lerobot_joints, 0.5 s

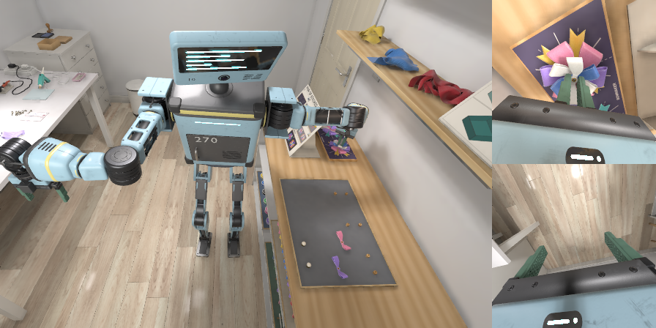R joints 108 -2 85 98 91 95 84, 376 -580 227, 0 0 -100, 0 100 0, 110. L joints 114 93 115 66 -102 -64 -12, -243 719 63, 0 0 -100, -58 -82 0, 12. Torso joints 459. Base. Camera 929 58 969, -72 6 -69, 1 100 8
{"right_j1.pos": 108.0, "right_j2.pos": -1.7, "right_j3.pos": 85.1, "right_j4.pos": 97.9, "right_j5.pos": 91.3, "right_j6.pos": 94.9, "right_j7.pos": 83.9, "right_grip.pos": 100, "left_j1.pos": 114.3, "left_j2.pos": 93.1, "left_j3.pos": 114.5, "left_j4.pos": 66.5, "left_j5.pos": -102.2, "left_j6.pos": -63.7, "left_j7.pos": -11.9, "left_grip.pos": 11, "t1.pos": 459.4, "forward.pos": 0.0, "left.pos": 0.0, "turn_left.pos": 0.0}

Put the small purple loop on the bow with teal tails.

{"right_j1.pos": 108.0, "right_j2.pos": -1.7, "right_j3.pos": 85.1, "right_j4.pos": 98.0, "right_j5.pos": 91.3, "right_j6.pos": 94.9, "right_j7.pos": 83.9, "right_grip.pos": 100, "left_j1.pos": 114.1, "left_j2.pos": 93.0, "left_j3.pos": 114.4, "left_j4.pos": 66.5, "left_j5.pos": -102.1, "left_j6.pos": -63.8, "left_j7.pos": -11.9, "left_grip.pos": 15, "t1.pos": 459.4, "forward.pos": 0.0, "left.pos": 0.0, "turn_left.pos": 0.0}
